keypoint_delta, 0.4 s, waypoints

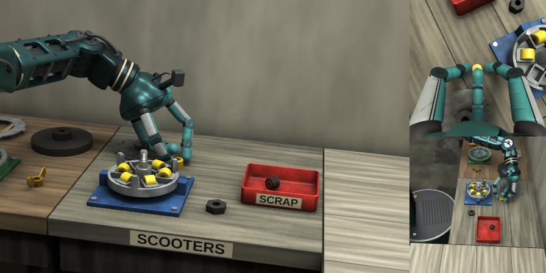R -32 476 1093, 47 82 -33, -84 29 -47, 24, tips 0 -24 153, 20 12 152, 12 -7 130. Base. Camera 489, 2 37 93, 100 -5 0

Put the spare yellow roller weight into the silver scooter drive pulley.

R500500500492503496508497504t500506500i492495500m500500500 B500500500
